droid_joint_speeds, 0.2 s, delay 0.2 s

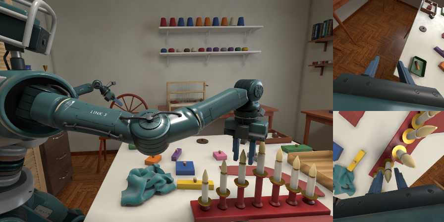R joints 66 58 -35 53 -121 107 155, 488 -585 951, 0 0 -100, 15 -99 0, 32. L joints 60 66 -47 93 -99 61 -4, 589 365 1011, 65 -28 -71, -41 -91 -2, 50. Torso joints 362. Base. Camera -14 -789 1206, 66 72 -20, 73 -68 -3

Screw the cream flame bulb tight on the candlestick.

[0.25, -0.01, -0.04, -0.02, -0.06, 0.20, -0.02, 0.71, 0.00, 0.01, 0.00, 0.00, 0.01, 0.00, 0.00, 0.54, 0.000, 0.000, 0.000, 0.00]
